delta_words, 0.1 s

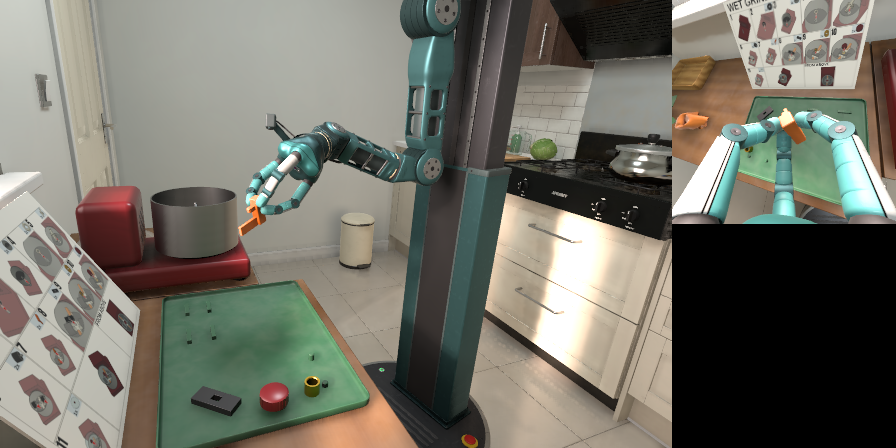R -122 188 682, -54 60 -59, -14 63 77, 13, tips 0 -11 152, 20 12 154, -9 5 152. Base. Camera 445, 1 31 95, 100 -4 0

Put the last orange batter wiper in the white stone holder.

R left 31 up 10 away 47 tipaway 11 cw 8 tipright 8 close 13t500503500i492495497m504497498 B500500500
